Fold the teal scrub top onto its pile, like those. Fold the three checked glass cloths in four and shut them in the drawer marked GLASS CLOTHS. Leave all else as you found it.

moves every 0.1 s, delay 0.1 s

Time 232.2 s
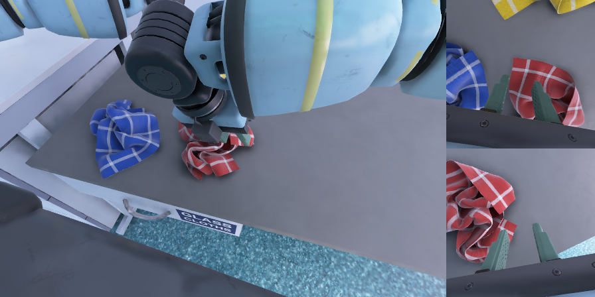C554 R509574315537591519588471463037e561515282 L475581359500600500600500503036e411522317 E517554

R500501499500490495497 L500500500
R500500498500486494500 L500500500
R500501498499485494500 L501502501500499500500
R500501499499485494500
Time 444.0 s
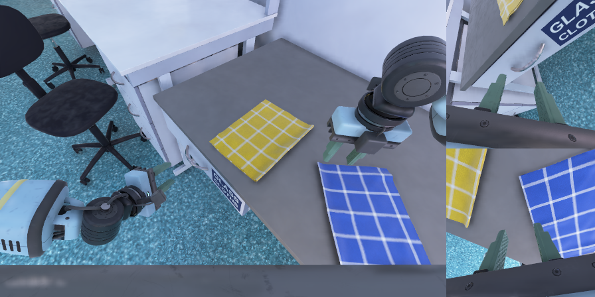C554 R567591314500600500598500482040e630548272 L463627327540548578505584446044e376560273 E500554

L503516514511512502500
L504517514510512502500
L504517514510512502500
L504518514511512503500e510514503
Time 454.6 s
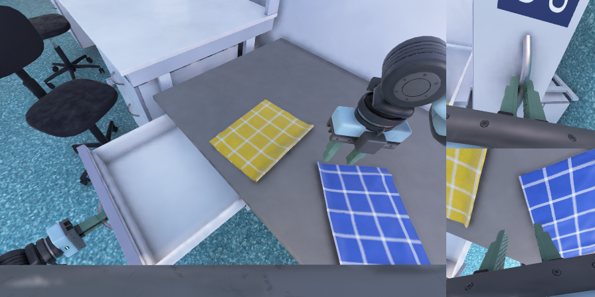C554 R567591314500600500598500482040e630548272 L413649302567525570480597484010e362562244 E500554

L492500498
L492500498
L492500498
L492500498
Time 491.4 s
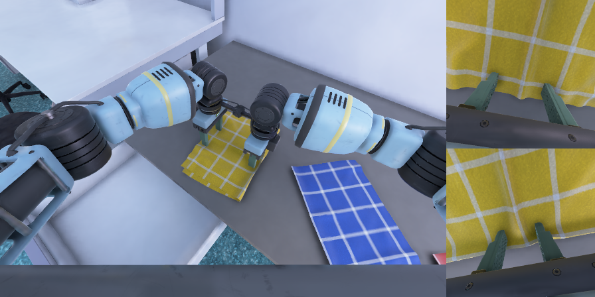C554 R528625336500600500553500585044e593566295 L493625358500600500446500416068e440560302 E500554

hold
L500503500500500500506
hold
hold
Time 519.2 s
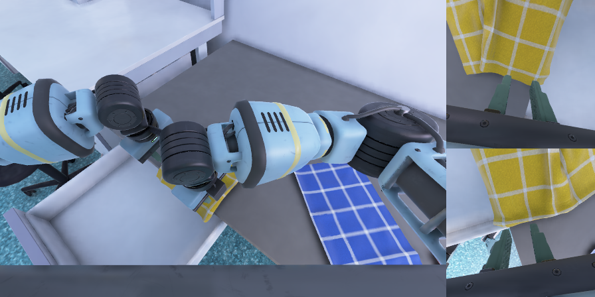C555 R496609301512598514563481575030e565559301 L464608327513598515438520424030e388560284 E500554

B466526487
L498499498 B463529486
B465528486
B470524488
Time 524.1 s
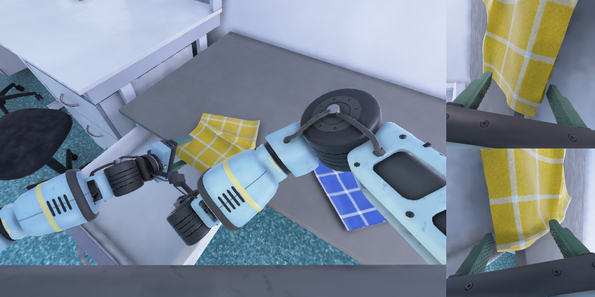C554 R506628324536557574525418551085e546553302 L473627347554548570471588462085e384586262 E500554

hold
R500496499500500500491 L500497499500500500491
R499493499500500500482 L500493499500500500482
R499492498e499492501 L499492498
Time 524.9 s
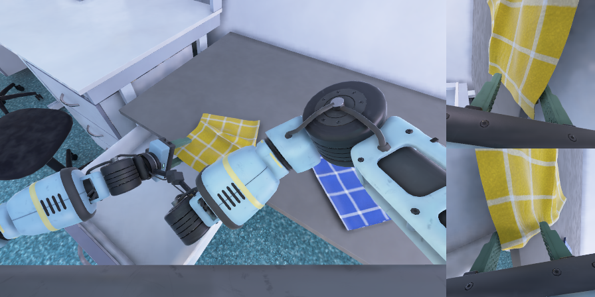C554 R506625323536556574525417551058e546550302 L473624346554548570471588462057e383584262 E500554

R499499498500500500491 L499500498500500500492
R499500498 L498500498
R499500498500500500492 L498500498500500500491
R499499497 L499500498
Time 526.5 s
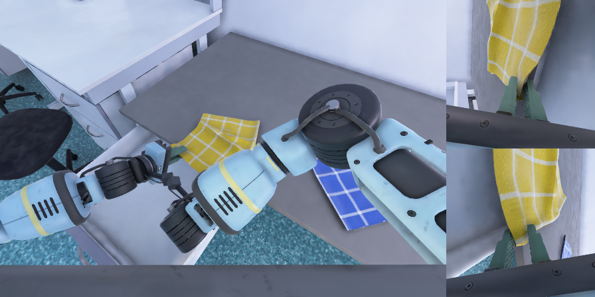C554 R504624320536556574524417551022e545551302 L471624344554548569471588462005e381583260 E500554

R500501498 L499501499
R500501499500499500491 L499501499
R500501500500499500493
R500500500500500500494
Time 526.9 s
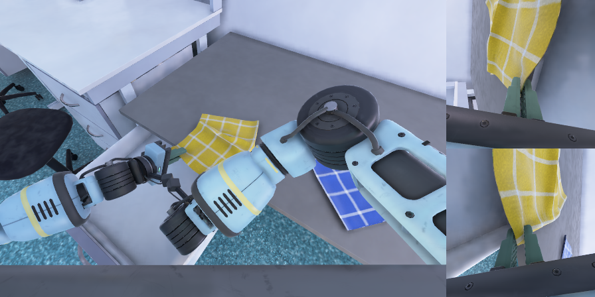C554 R504625320536556575524417551010e544552302 L470625343554548569471588462004e381584260 E500554

R500500500500500500495
R500500500499500500495
R500500500499500500495
hold
hold
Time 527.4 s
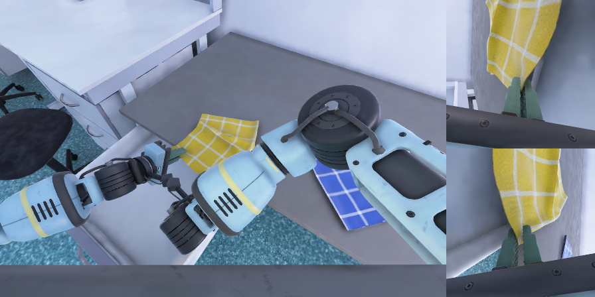C554 R504625320536557574524418552009e544551302 L470625343554548569471588462004e381584260 E500554

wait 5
R500498500 L500498500
R501496501 L500496500
R501495501500501501500 L501495501499500501500
R500495501 L501495501
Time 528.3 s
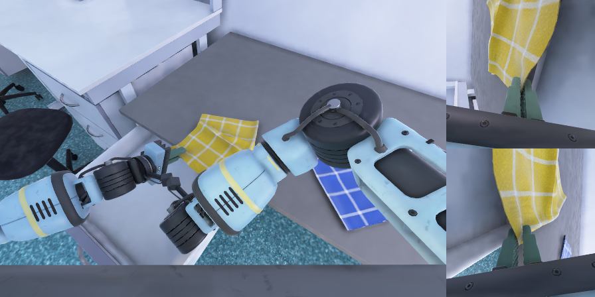C554 R504624320536557574524418552009e545551302 L470624343553548569471587461004e380583260 E500554

R500495501 L501495501
R501495501499500500500 L500495500
hold
hold
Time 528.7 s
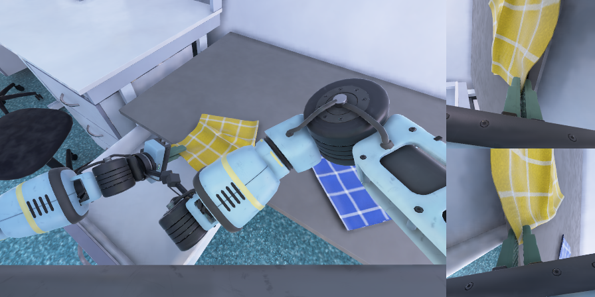C554 R505621320536558573525418552009e546549302 L471621343553549569470587461004e380582261 E500554

hold
hold
R500492501498500501500 L501492502498500502500
R501485502496500502500 L502485503495500504500
R502482503495500502500e511483504 L502482503495500504500
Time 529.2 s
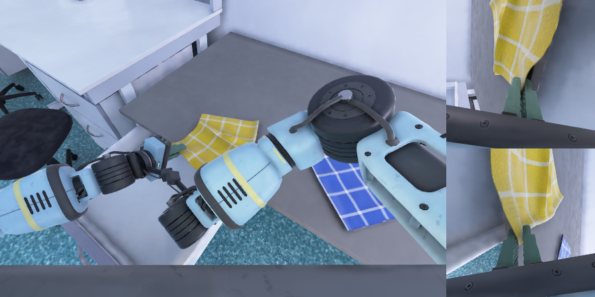C554 R505619320535560572526420554009e547548303 L471619344552552568468586459004e380581262 E500554

R502483502495500502500e511483504 L502483502495501504500
R502483502496500502500 L501483503495500504500
R502483502496500502500 L502482503495500504500
R501482503495500502500 L503482503495500504500
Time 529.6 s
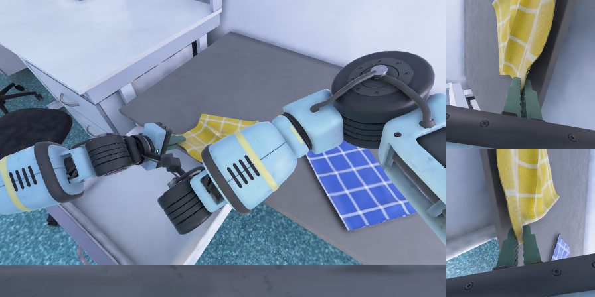C554 R505611321533566568529425559009e552541304 L472611345549560563463580453004e380573269 E500554

R501484503495499502500 L502484503495500503500
R501490502 L501490502497500502500
hold
hold
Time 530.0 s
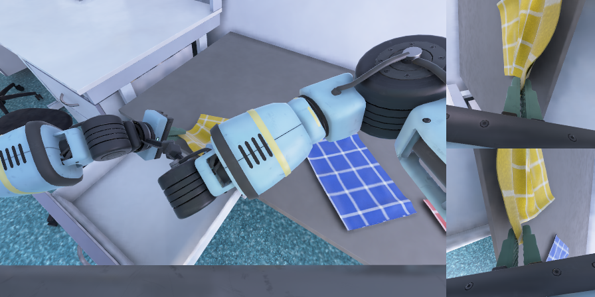C554 R506606322531570565530429563009e557537305 L473605346546565560460576448004e381568274 E500554

hold
hold
R502490503498501502500 L501490504497500501500
R504480506496502504500 L503480507494500502500
R505476507495502505500e518483500 L505475508493500503500
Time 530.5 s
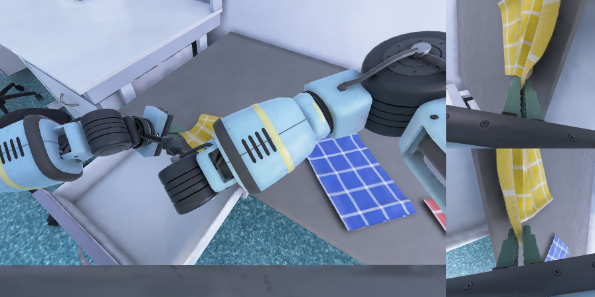C554 R506602323530572563532430564009e558536305 L473602347546567558460574446004e381567275 E500554

R505477506495502505500e517482499 L505476507492499504500
R505476506496502505500e518485499 L504476507492499503500
R505477506496502505500 L504477506493500503500
R505476506496502504500 L503477505493500503500
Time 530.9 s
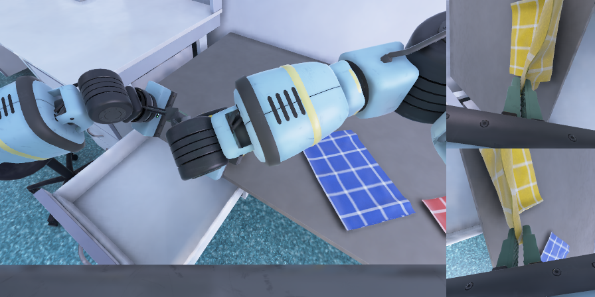C554 R508593326526578557539438568009e566529305 L475593350542576550457565438004e386559282 E500554

R505476507496502504500 L503475505493499503500
R505476507495502504500 L503476503492499503500
R505476506495501504500 L502477503492499503500
R504476506496499504500 L501476502494498503500e510480511
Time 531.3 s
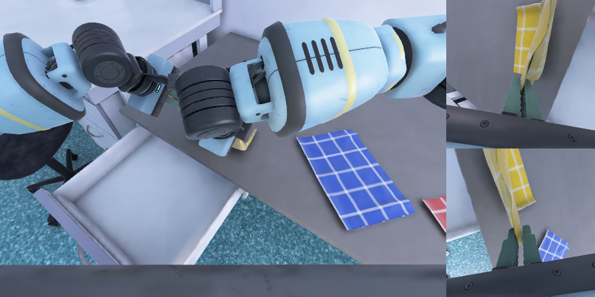C554 R511580329521584550546446571009e575524304 L476581352538584540454554430004e392551290 E500554

R504476506496498504500 L501476502494497503500
R504476505495496503500 L501476502494496503500
R505476506495495503500e513489495 L502476501495496502500
R505476506495496503500e512489495 L501475501495496502500
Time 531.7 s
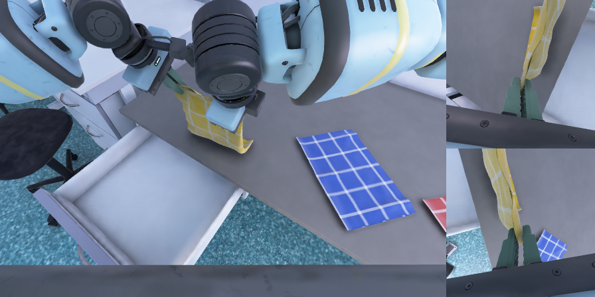C554 R512571331515588545545453576009e580521302 L477571352533588535456547424004e395544293 E500554

R505476506495496503500e511490495 L501476501495496502500
R505476506496495502500 L502476501495496502500
R505477505496495502500 L502476500495495503500
R505475505495496503500 L502475499495495503500
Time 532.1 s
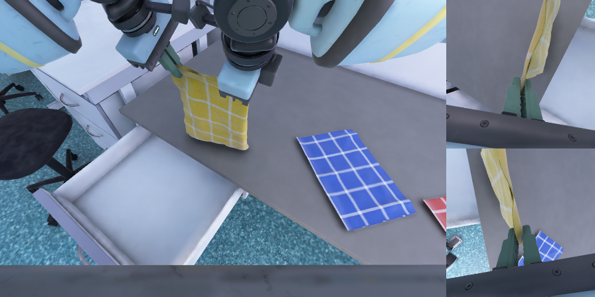C554 R515559334507592539540461583009e586515300 L478559352527592529460539417004e402535297 E500554

R505476505495496503500 L501476499495496502500
R504476505495495503500 L501476499495496502500
R504477505496495503500 L501477499495496502500
R503486503 L500486499
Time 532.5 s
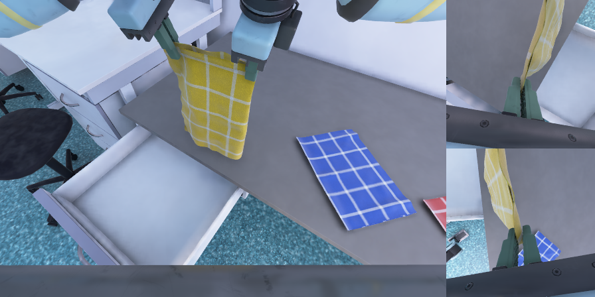C554 R517548336500595532536470588009e589513298 L479548352523594524464531412004e408528299 E500554

R501496501499500500500 L500496499499499501500
hold
R500500500
hold
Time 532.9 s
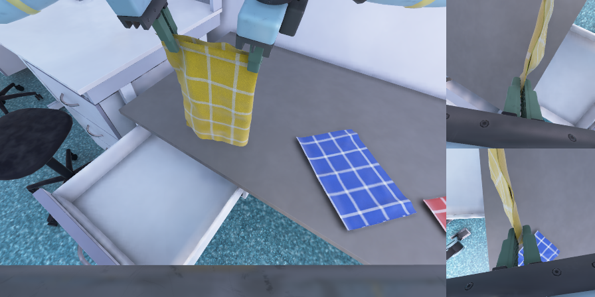C554 R517547336500595532536471589009e589512298 L479547351522595523465530411004e409527299 E500554

hold
hold
hold
hold
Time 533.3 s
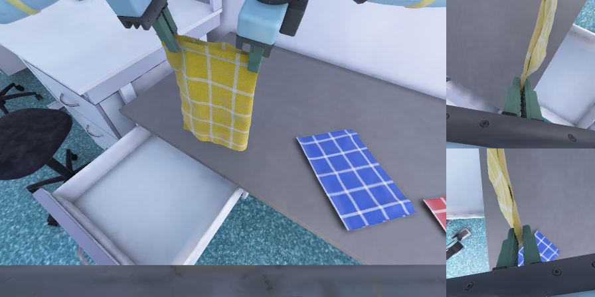C554 R517547336500595532536471589009e589512298 L479547351522595523465530411004e409527299 E500554

hold
hold
hold
B501499505
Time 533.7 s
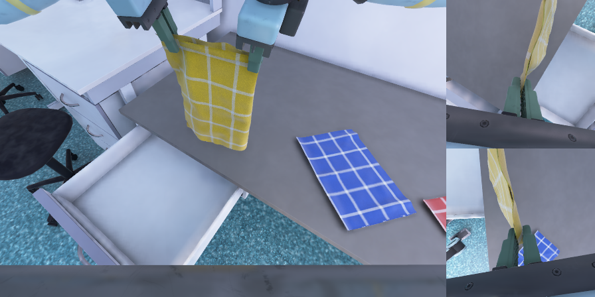C554 R517547336500595532536471589009e589512298 L479547351522595523465530411004e409527299 E500554

B503499515
B505498527
B507498539
B508497549
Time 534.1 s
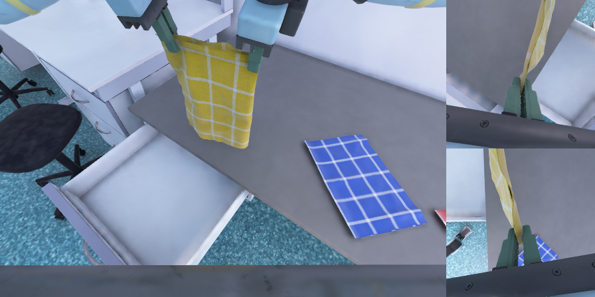C554 R517547336500595532536471589009e590513296 L478547351522595523465530411004e410527300 E500554

B509497557
B511496564
B512496570
L500500501 B513496574
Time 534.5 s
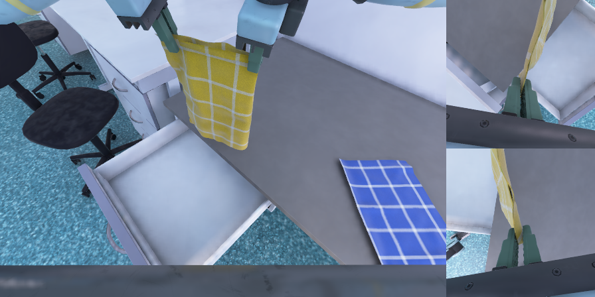C554 R517547336500595532536471589009e589513298 L478547351522595523465530411004e409527299 E500554

B513496576
B513496576
B513496574
B512496571
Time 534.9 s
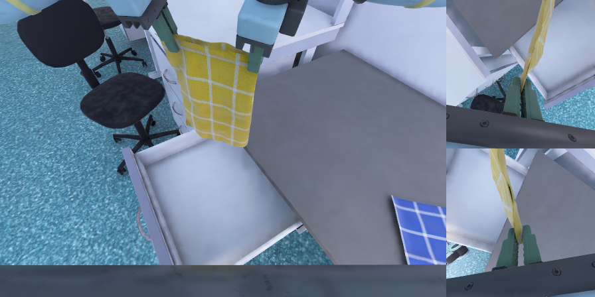C554 R517547336500595531536471589009e589512298 L479547351522595523465530411004e409527299 E500554

B511496566
B510496559
B509497550
B507498541
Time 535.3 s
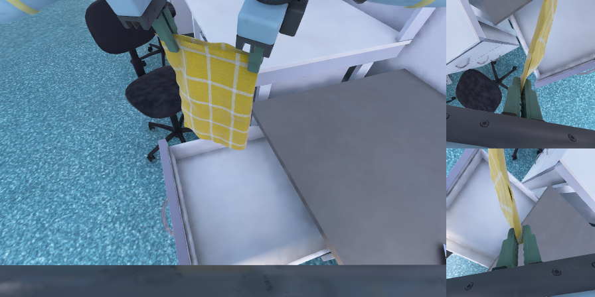C554 R517547336500595531536471589009e590512296 L479547351522595523465530411004e410527301 E500554

B505498530
B503499519
hold
hold
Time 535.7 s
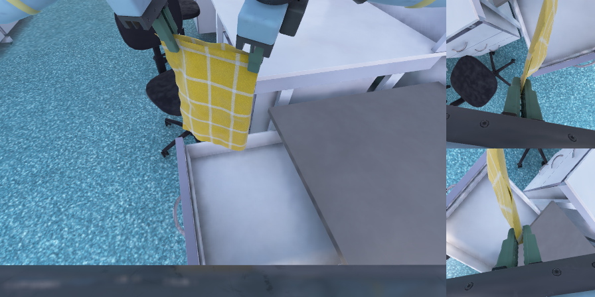C554 R517547336500595532536471589009e589512298 L479547351522595523465530411004e409527300 E500554

hold
B500500501
hold
hold
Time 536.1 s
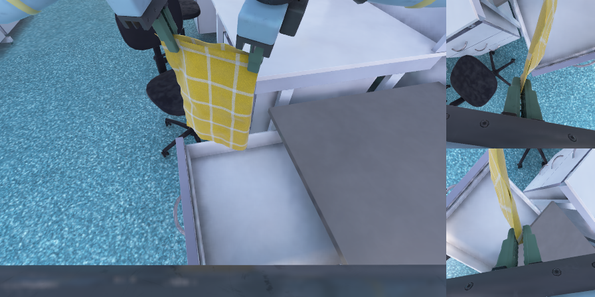C554 R517547336500595532536471589009e589513298 L479547351522595523465530411004e409527299 E500554

hold
hold
hold
hold
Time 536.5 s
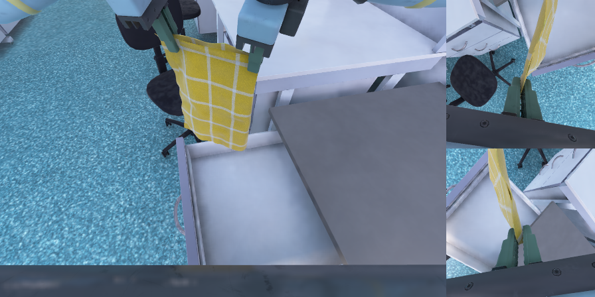C554 R517547336500595532536471589009e589512298 L479547351522595523465530411004e409527299 E500554

hold
hold
hold
hold
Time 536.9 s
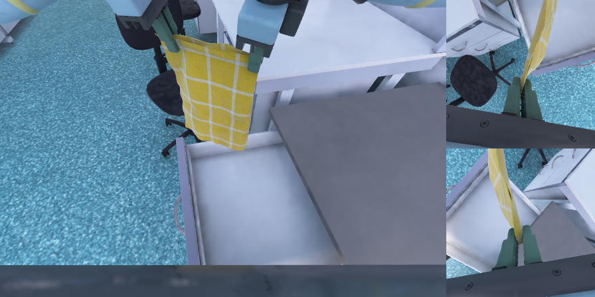C554 R517547336500595532536471589009e589512298 L479547351522595523465530411004e409527299 E500554

hold
hold
hold
hold
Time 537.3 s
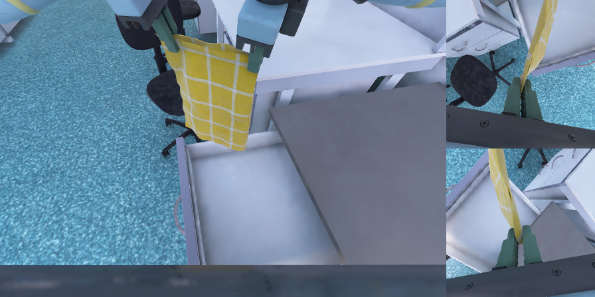C554 R517547336500595532536471589009e589512298 L479547351522595523465530411004e409527299 E500554

hold
hold
hold
R505502497499496500500 L503502489499495500500
R510504494498491499500 L507504477498491501500
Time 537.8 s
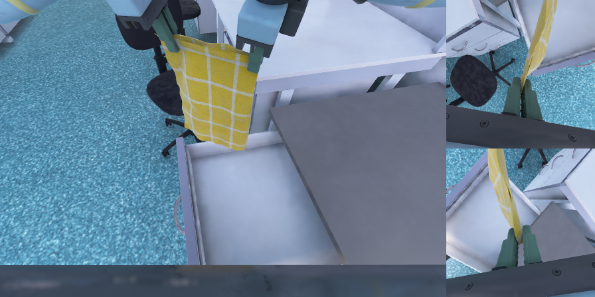C554 R518547336499595531534471590009e590513298 L479547350521595523467529410004e409527299 E500554

R512506492497489499500 L509506473498490502500
R511507493497489500500 L508507475498489501500
R510509494497490500500 L507509476497489501500
R510510494497490499500 L506510478497489501500
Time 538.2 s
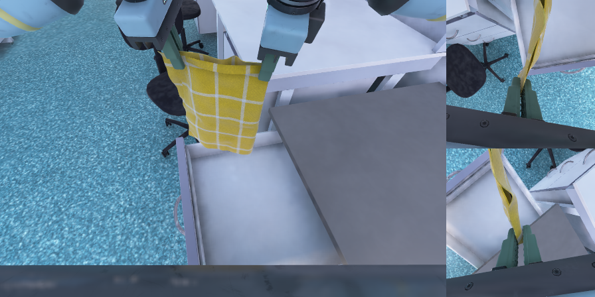C554 R523551333495596527519475595009e596516297 L482551338515596523482526405004e408528299 E500554

R509511493498489499500 L506511479497489501500
R508512494498489500500 L506511481497490501500
R506512495497490500500 L506512483497490501500e503498501
R504513496497490499500 L504513485497490502500e502493500
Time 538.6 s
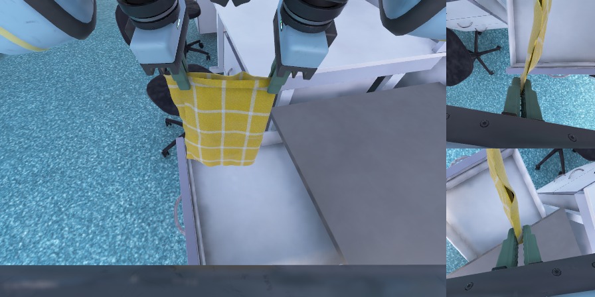C554 R526556330492597522503478598009e601521295 L485556330510597521497521402004e410529300 E500554

R503514496497492499500 L503513487498491502500e500491499
R503514496498495499500 L504514488498494501500e501497500
R503516496498496499500 L504516489497496500500e502503501
R502518497498496499500 L503518489497496500500e503509502
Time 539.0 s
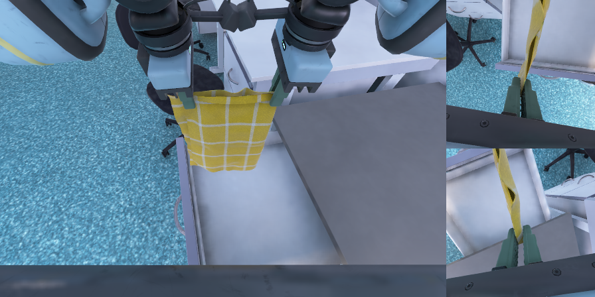C554 R528562328492598517493482598009e603524295 L487562325506598518507518402004e410527300 E500554

R502519497498497498500 L503519490497496501500e502510502
R502521497498497498500 L503521491497497501500
R502523497498497499500 L502523492498497501500
R502524497498497499500 L502524492498496501500
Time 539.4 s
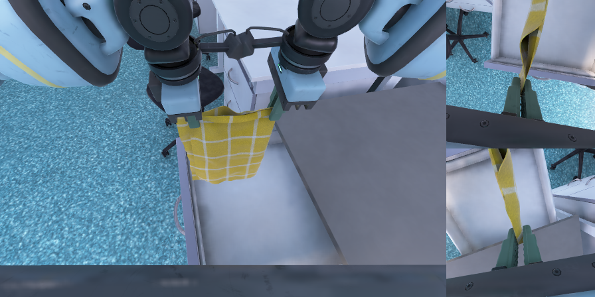C554 R528572327493599514488485598009e604529295 L488571320503599515512514402004e411532301 E500554

R502525498498496499500e501509500 L502525493498496501500
R501527498498496499500 L502526495497497500500
R501527498498497499500 L501528496497497500500
R501526499498497498500 L501527497498497501500
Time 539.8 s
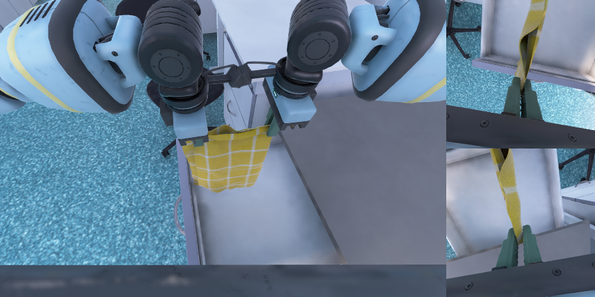C554 R529582326494599511482488598009e604533295 L488582318502599512517511402004e412537301 E500554

R500516500 L501516498
L500505500500499500500
R500500499
hold
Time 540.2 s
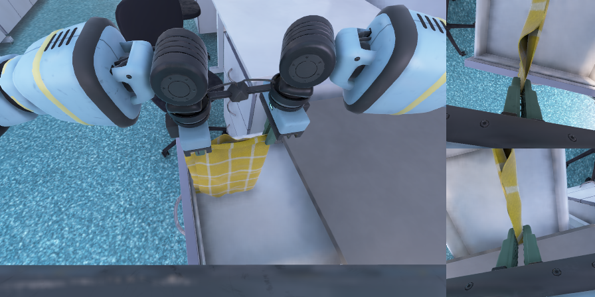C554 R529588326495599509480490598009e604537296 L489588318501599511520510402004e412541301 E500554

R500500500
hold
hold
hold
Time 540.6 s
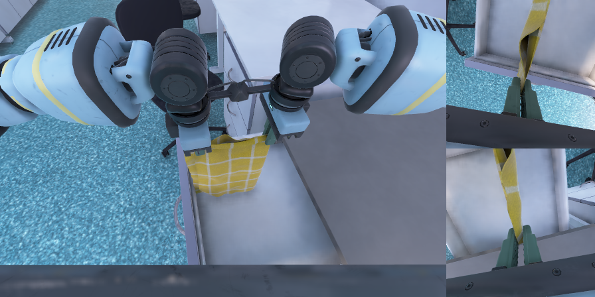C554 R529588326495599509480490598009e604537296 L489588318501599511520510402004e412541301 E500554

hold
hold
hold
hold
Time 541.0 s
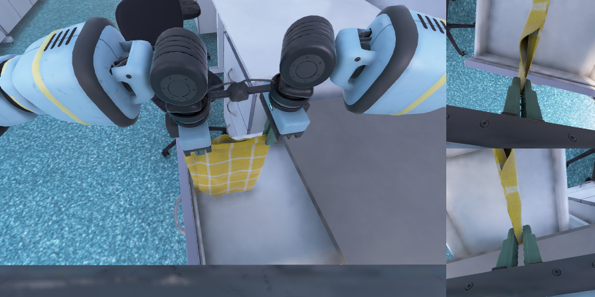C554 R529588326495599509480490598009e604537296 L489588318501599511520510402004e412541301 E500554

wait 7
R504500501 L504500500
R507500501 L508500501
R508501502 L508501502
R507501502 L506501502
